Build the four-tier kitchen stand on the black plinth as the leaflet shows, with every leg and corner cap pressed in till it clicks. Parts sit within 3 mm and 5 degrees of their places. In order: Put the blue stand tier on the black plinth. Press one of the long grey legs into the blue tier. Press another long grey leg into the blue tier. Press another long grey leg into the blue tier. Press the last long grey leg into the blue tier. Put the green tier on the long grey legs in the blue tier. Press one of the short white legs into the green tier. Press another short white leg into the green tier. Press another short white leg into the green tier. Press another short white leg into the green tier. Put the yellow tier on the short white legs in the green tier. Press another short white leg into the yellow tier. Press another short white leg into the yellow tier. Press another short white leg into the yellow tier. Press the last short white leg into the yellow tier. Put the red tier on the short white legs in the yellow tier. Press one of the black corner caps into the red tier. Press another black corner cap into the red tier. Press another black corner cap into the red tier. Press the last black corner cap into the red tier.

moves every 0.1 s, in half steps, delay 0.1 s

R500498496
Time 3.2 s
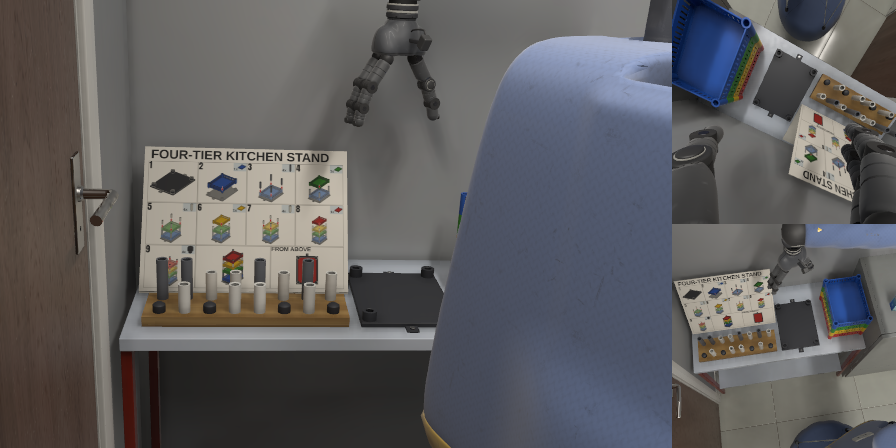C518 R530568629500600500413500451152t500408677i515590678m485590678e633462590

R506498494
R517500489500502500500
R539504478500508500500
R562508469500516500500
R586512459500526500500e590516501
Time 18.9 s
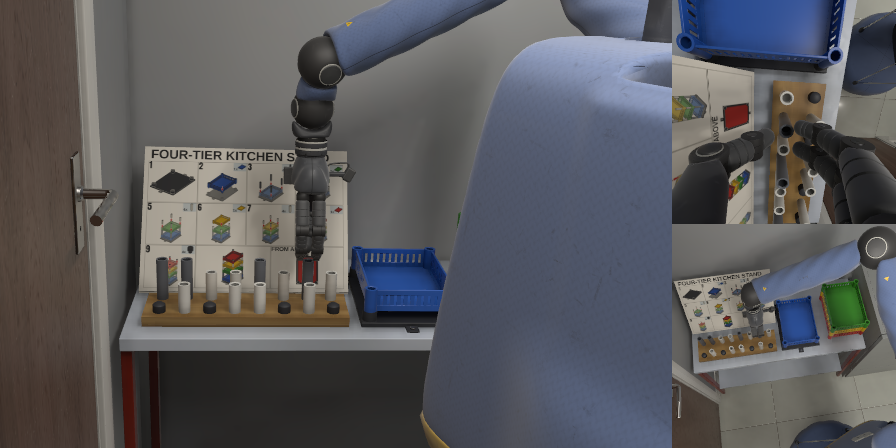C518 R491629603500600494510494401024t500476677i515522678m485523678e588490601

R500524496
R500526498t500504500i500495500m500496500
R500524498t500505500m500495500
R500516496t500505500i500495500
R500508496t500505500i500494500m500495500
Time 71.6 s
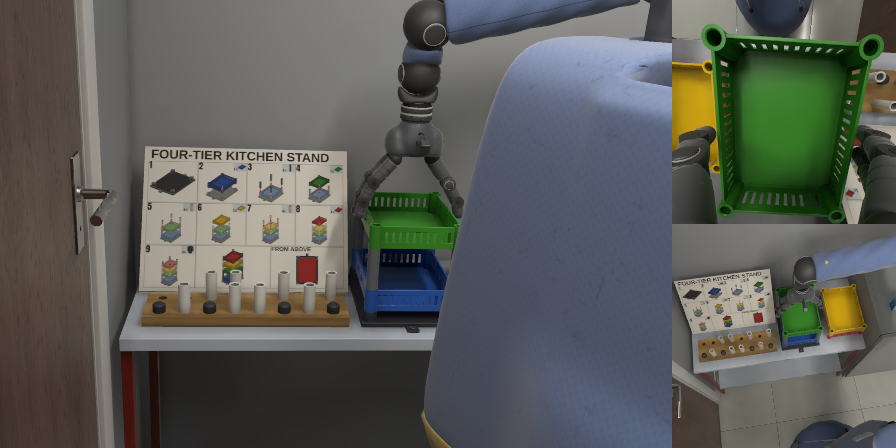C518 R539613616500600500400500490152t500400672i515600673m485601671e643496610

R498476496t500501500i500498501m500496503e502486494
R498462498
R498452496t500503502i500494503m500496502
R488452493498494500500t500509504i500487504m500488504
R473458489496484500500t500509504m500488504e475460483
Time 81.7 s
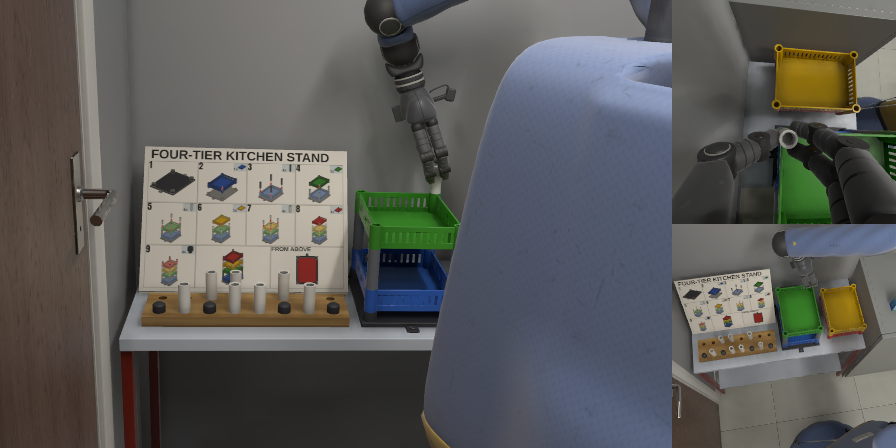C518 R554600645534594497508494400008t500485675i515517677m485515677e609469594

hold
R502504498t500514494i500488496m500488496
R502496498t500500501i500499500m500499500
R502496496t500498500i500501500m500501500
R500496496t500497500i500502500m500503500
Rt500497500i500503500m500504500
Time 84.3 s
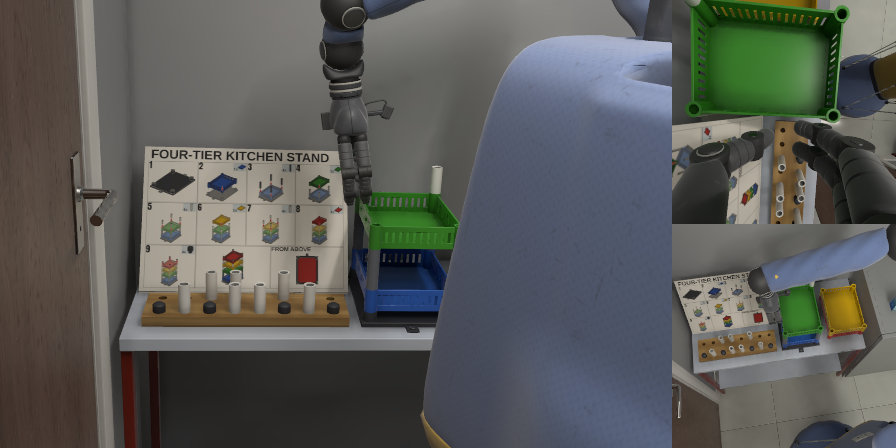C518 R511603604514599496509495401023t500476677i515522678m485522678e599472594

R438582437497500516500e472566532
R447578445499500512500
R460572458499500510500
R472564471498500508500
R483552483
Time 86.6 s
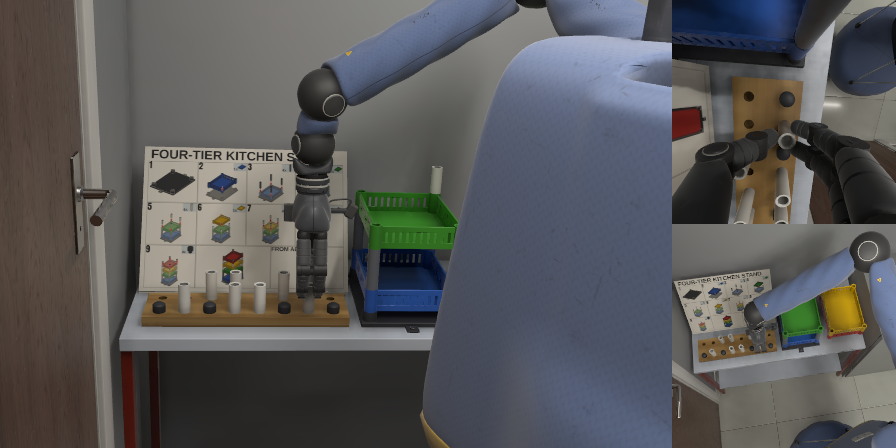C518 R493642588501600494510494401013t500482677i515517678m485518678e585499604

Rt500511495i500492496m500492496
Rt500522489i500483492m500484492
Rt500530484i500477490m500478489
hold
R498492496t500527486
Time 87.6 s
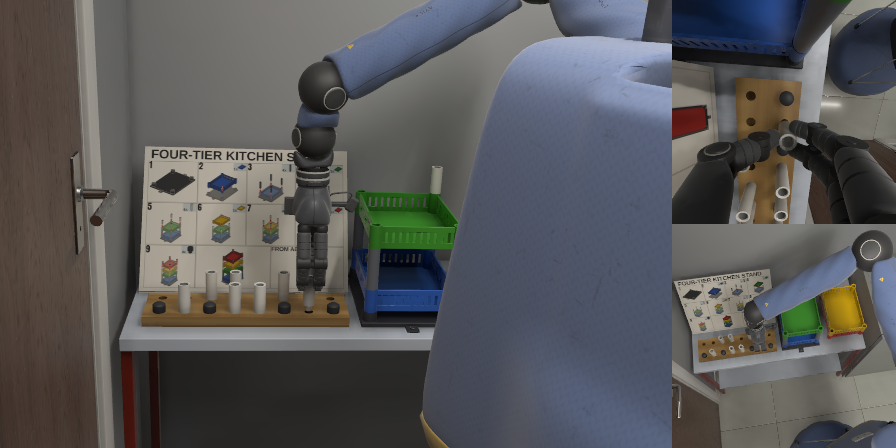C518 R493638588501600494510494401007t500485675i515515677m485515677e587497604

R512400497500500500500e535442484
R520380497e547432479
R534372500e559428477
R546376501e569432476
R566388502e585438479
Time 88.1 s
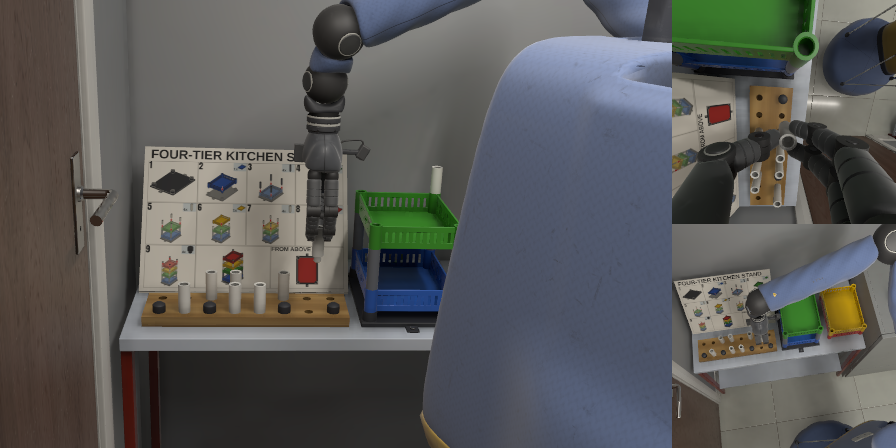C518 R497611588500600495510495401007t500485675i515515677m485515677e598480598

R586404503e599448483
R606428504e614464490
R620452505e622478493
R629476507e624492497
R628490505e624502497
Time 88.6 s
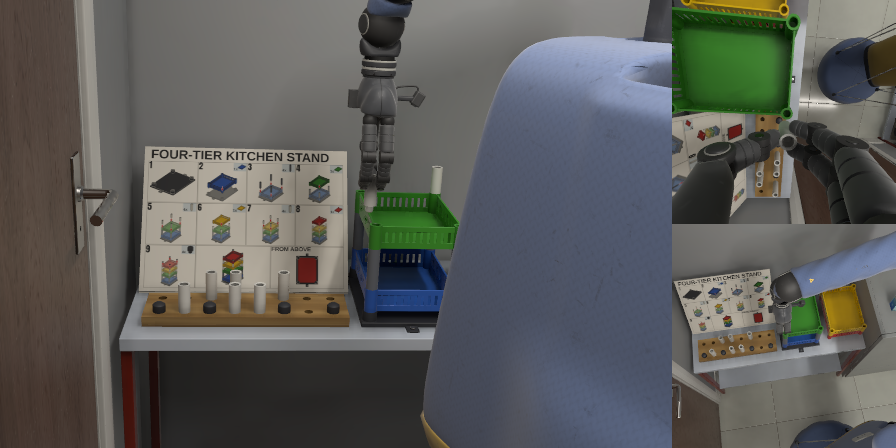C518 R522589589499600495510495401007t500485675i515516677m485514677e628467594

R618500504e614512498
R606506502e600516495
R584512501e578518498
R562516501e556518501
R538520500e530516504
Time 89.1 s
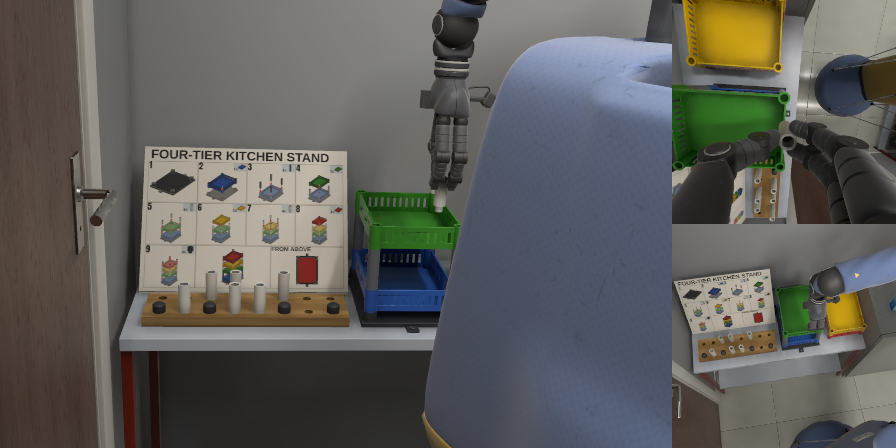C518 R552589591499600495510495401007t500485675i515515677m485514677e657469592

R518516499
R506508498
hold
hold
hold
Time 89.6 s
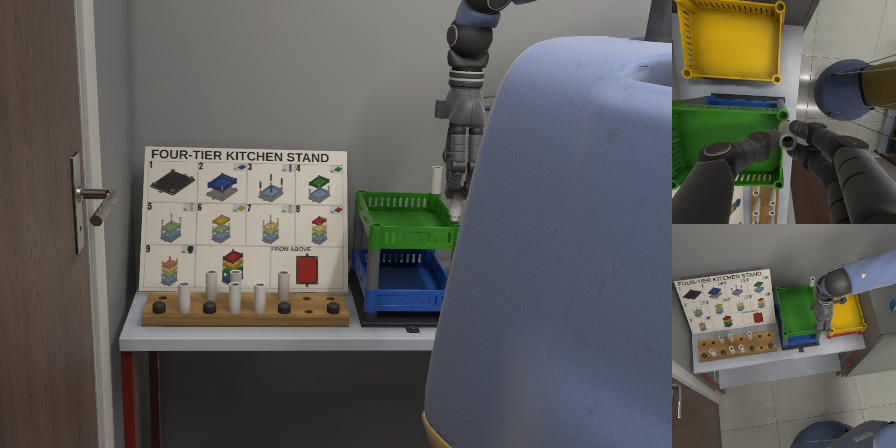C518 R558593591500600494510494401007t500485675i515516677m485514677e661471592

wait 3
R500498498
R504500500
R508502502
R510502501
R510500499
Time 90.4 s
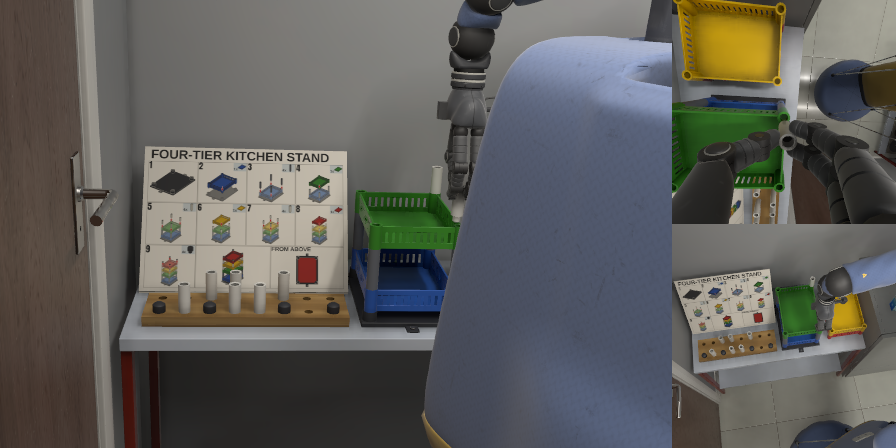C518 R559594592500600494510494401007t500485675i515516677m485514677e662472592

R510500499
R506502500
R504506498
R502508498
R500508498
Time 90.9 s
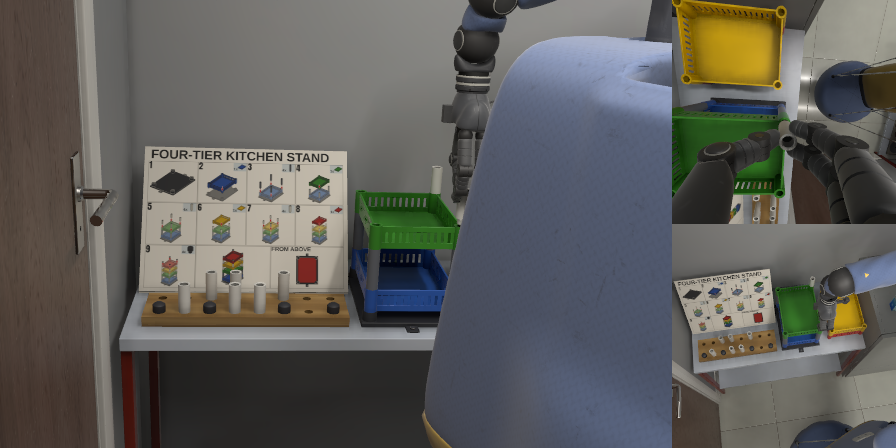C518 R561595592501600494510494401007t500485675i515516677m485514677e664473593

R498508498
R498508498
R498508498
R498506496i500477490
R500508496
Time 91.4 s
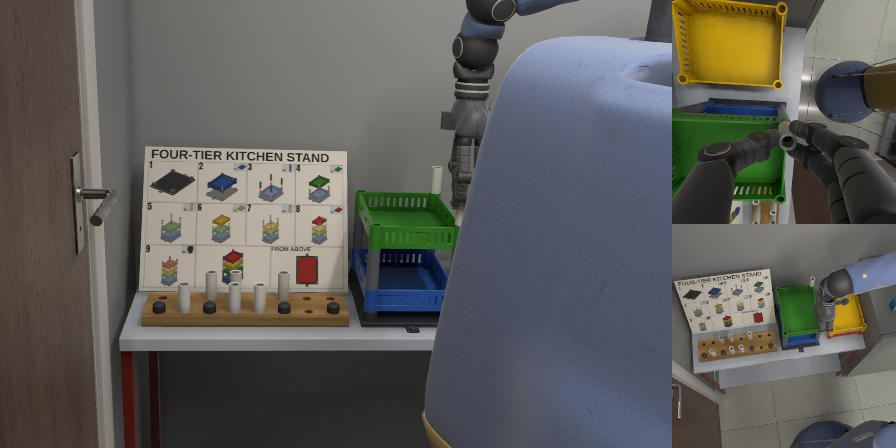C518 R561598592501600494510494401007t500485675i515516677m485514677e663475594

R500508498
R500512498e507528516
R500516496e509540524
R500518498e505534520
hold
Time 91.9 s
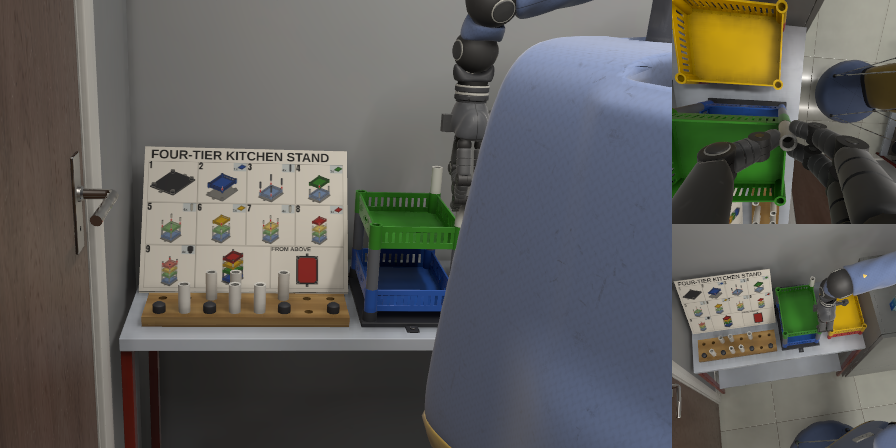C518 R561599592500600494510494401006t500486675i515516677m485514677e664478596

hold
hold
R500506496t500514494i500488496m500490496
R500498496t500499500i500499500m500499500
Rt500499500i500501500m500501500
R500500496t500498500i500502500m500502500
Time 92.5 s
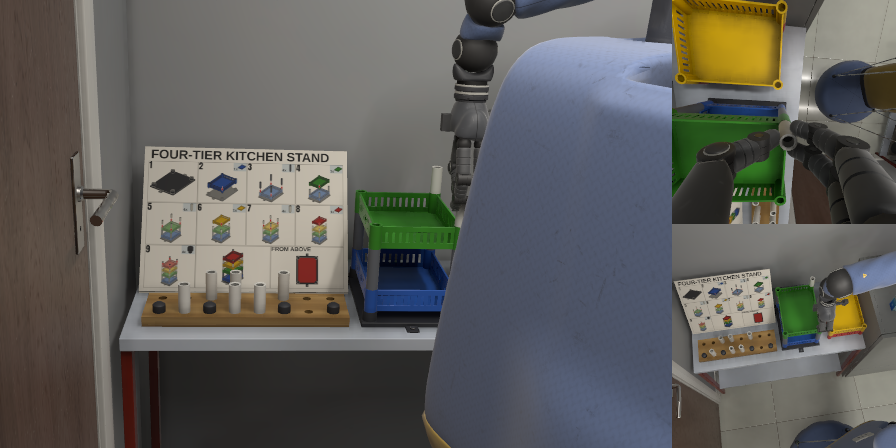C518 R561599592501600494510494401009t500484675i515517678m485515677e664479597

Rt500497500i500503500m500503500
Ri500503500m500504500
Rt500497500
R500496498t500499500
R500488498m500501500
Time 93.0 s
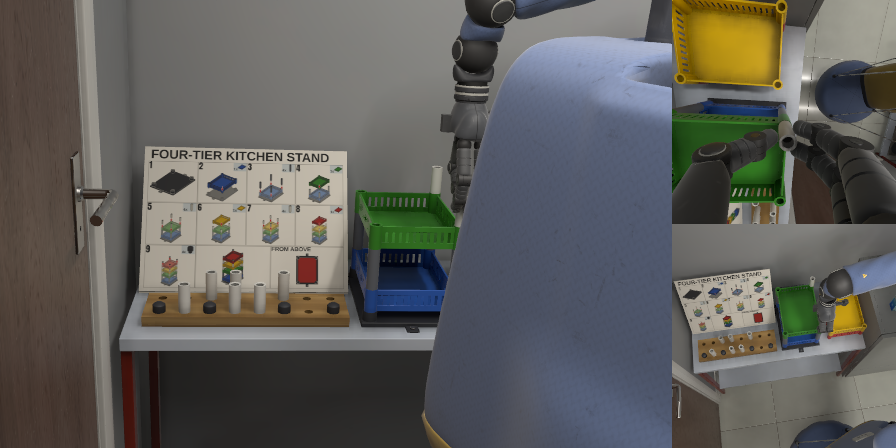C518 R561599592500600494510494401017t500480675i515521678m485519677e664479597

R500480498t500499500m500502500
R498468496m500501500
R494458496
R476456499t500498500i500501500m500501500
R452464503t500498501e458476496
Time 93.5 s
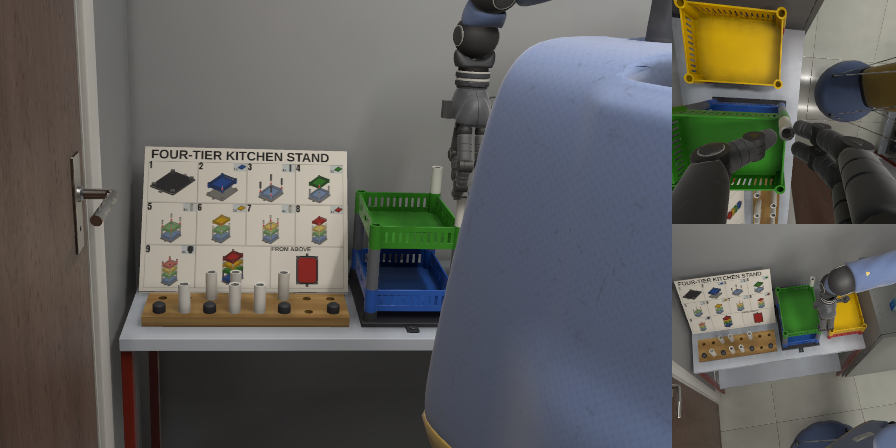C518 R560592592500600495510495401019t500479675i515521678m485521677e665477595

R418480506t500498501e422478506
R392490510t500498501m500501501e399486514
R380498511e387494514
R378502511e386500510
R382514510e388512512
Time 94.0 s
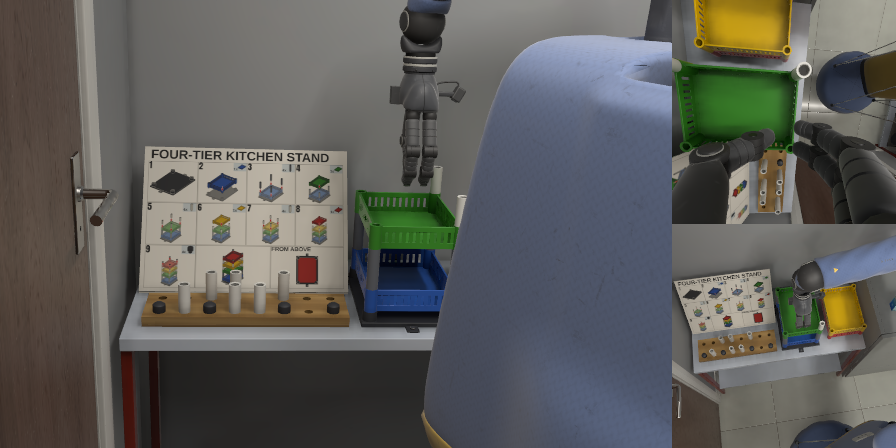C518 R535588595501600494510494401023t500477676i515522678m485522678e642471596

R388532508e391524516
R396556508e397538520
R406574507e403550521
R412584509e409556519
R414584507e411560517
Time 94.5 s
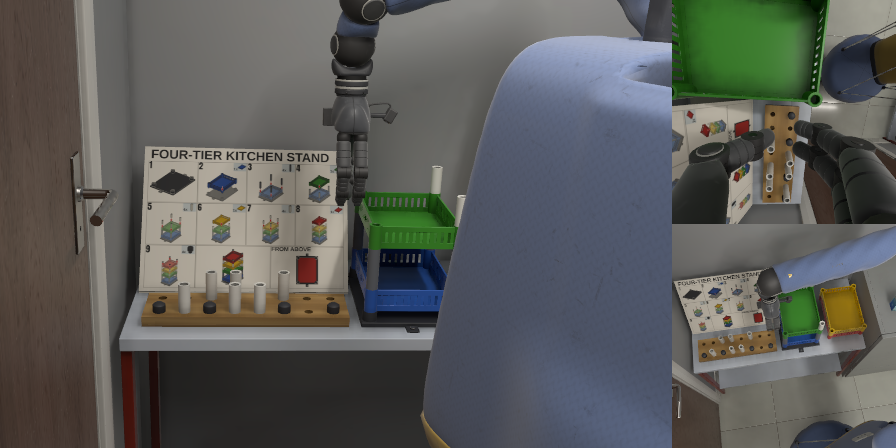C518 R506602598502600494510493401023t500476676i515522678m485522678e612477600

R416584507e411562513
R420582506e414562509
R430576506e426560506
R442568505e438556505
R458556502e454546505
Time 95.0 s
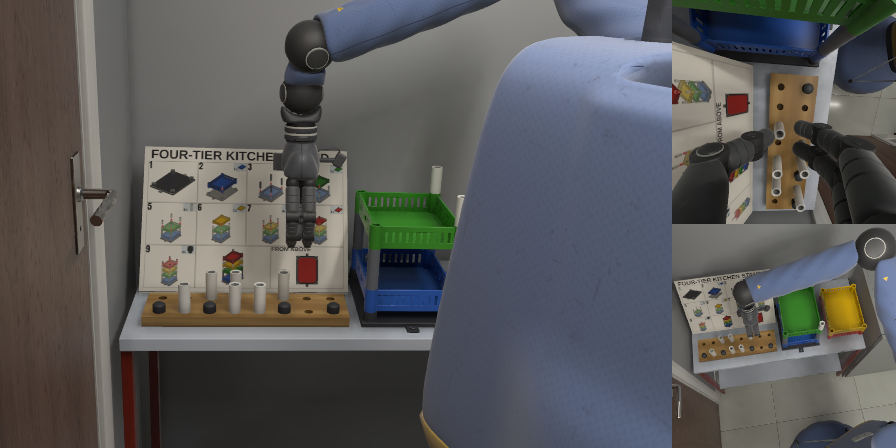C518 R485624601502600494510493401023t500476676i515522678m485522678e587492602

R472546502
R486532501
R496520500
hold
hold
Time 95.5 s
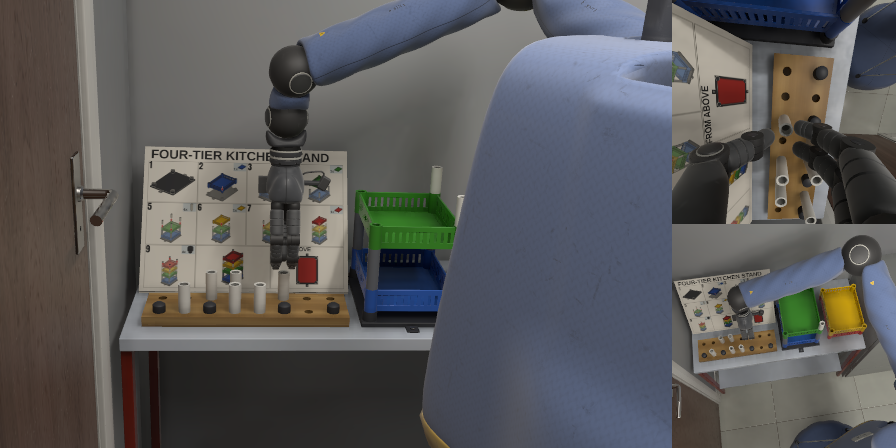C518 R480634602501600494510494401023t500476676i515522678m485522678e579500602

hold
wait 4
R500508498
R500518498
R500528498
R500530496t500504500i500497500m500495500
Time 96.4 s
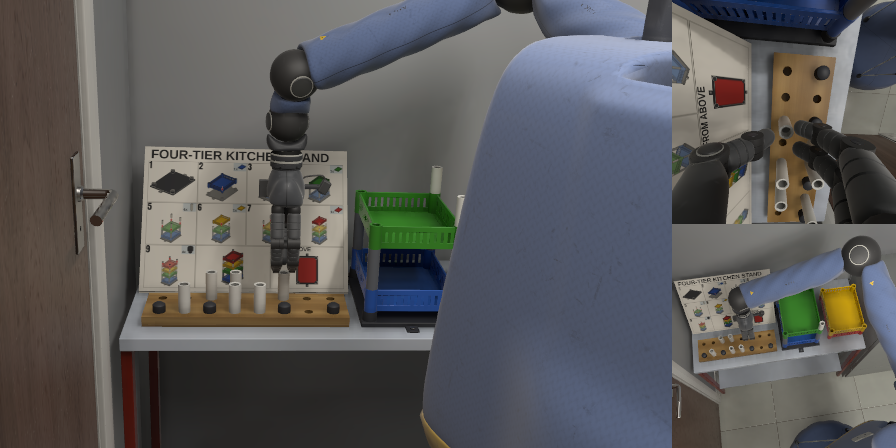C518 R480636602501600494510494401023t500476676i515522678m485522678e579502603

R500528496t500505500i500496500m500494500
R500520496t500505500i500496500m500494500
R500510498t500505500i500496500m500494499
R500504498t500505500i500496500m500494499
Rt500501500i500500501m500499500
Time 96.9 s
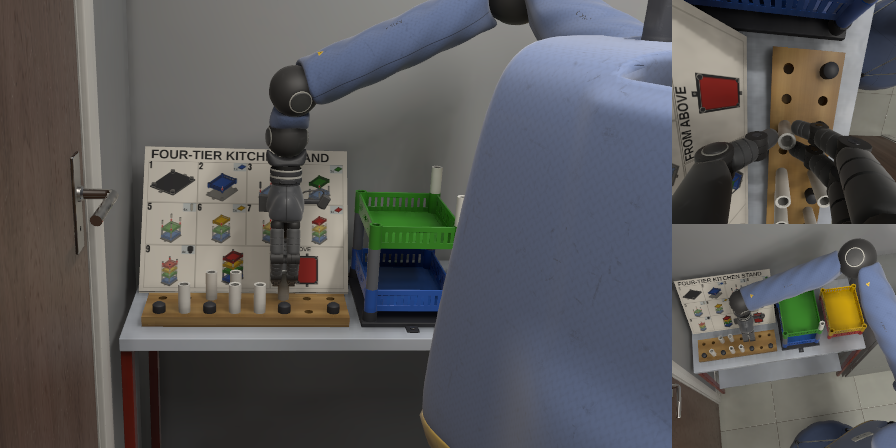C518 R480643601501600494510494401013t500482677i515518678m485516678e578507604

Rt500510495i500492497m500491497
Rt500521489i500483492m500483492
Rt500528485i500477489m500476489
Rm500479490
R500490498i500477490
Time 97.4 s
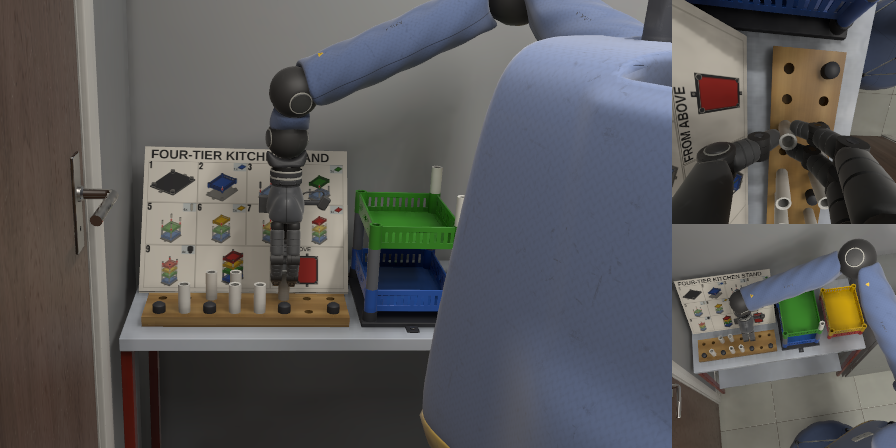C518 R480643602500600494510494401007t500485675i515516677m485512677e578507604

R500482498m500482492
R498474498e500486494
R500464500e504480494
R511450509e516472495
R523436525
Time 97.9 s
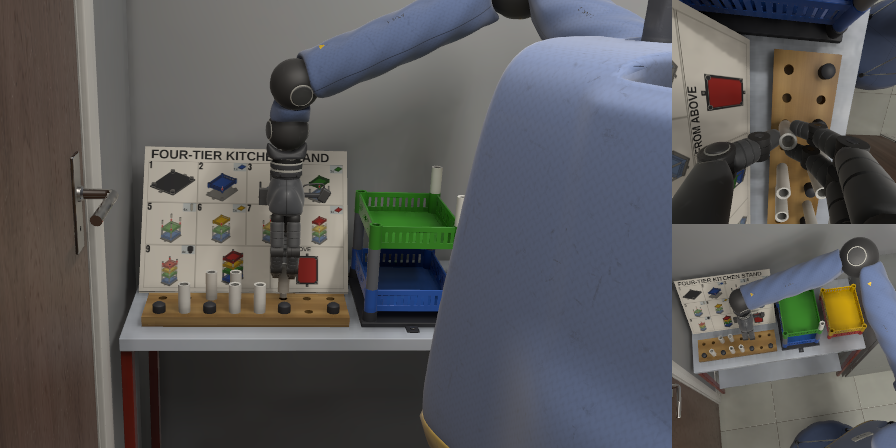C518 R480638602500600494510494401006t500485675i515516677m485512677e579503603

R541422546
R553412561
R560410571
R560410573e558450493
R562410573e551450489
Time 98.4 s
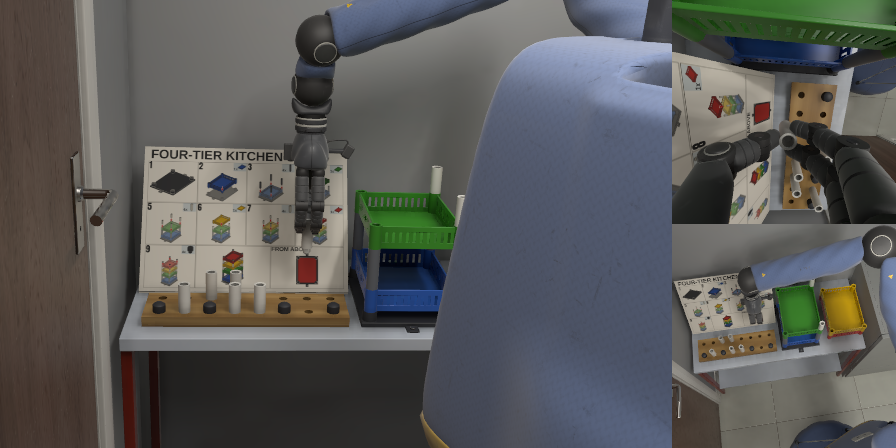C518 R492618615500600494510495401006t500485675i515516677m485511677e594491603

R562410571e547454487
R558420567e541464488
R551432561e529472488
R543448550e522480493
R534464538e514488495
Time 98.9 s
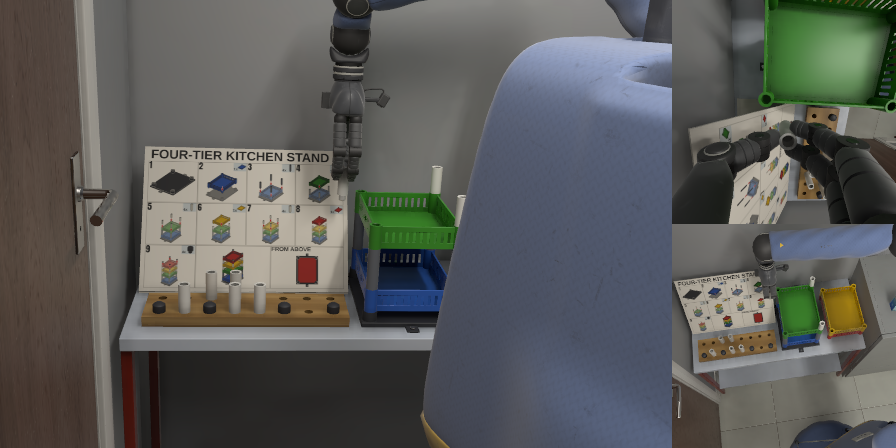C518 R508596634500600494510494401006t500485675i515516677m485512677e608479600

R521484525
R511500511
R504506504
hold
hold
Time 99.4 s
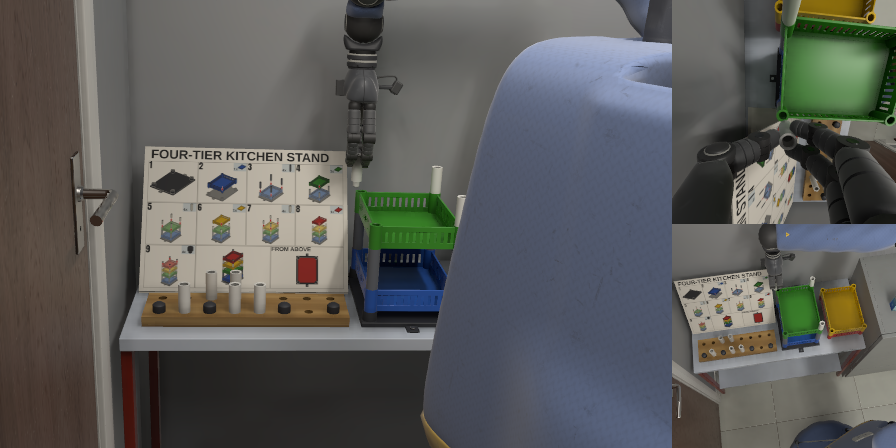C518 R513593641500600494510494401006t500485675i515516677m485512677e611477599

hold
R500496496i500476489
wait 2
R500498498
R504500500
R508500500
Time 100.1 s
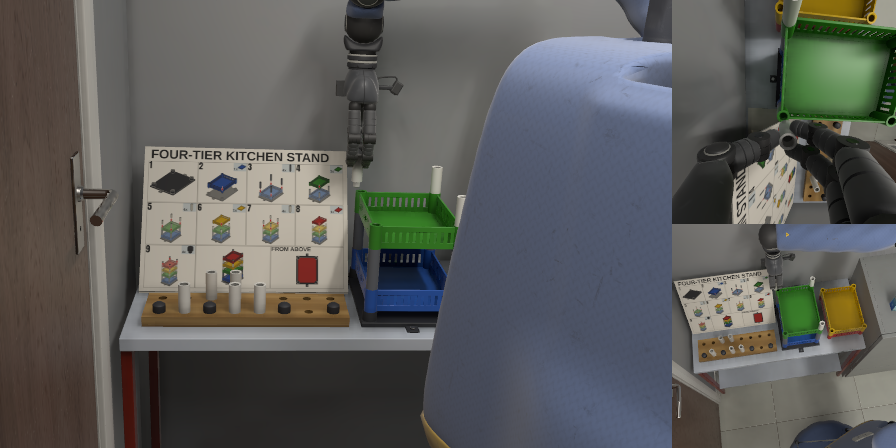C518 R514593641500600494510494401006t500485675i515516677m485511677e611477599

R510500499
R508500502
R506502502
R504504500
R502506498
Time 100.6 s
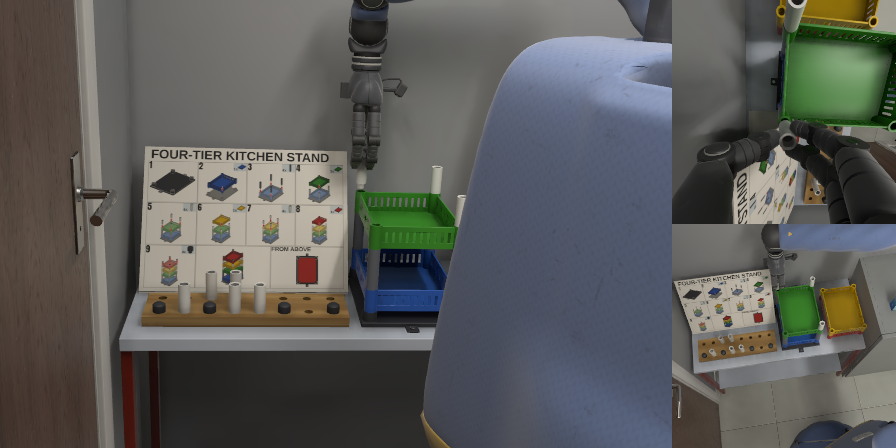C518 R516594642500600494510494401006t500485675i515516677m485511677e613478600

R500506496
R498506496
R498506496
R500508496
R500508496
